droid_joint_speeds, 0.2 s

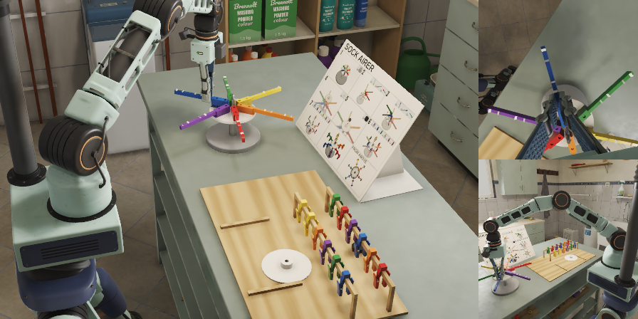R joints -40 53 20 62 -17 67 -84, 438 490 984, -1 0 -100, 61 79 0, 7. Torso joints 407. Base. Camera 3 -1294 1980, 24 80 -55, 96 -28 0

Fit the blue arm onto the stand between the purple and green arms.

[0.00, 0.03, 0.00, 0.02, -0.01, -0.05, 0.01, 1.00, 0.000, 0.000, 0.000, 0.00]
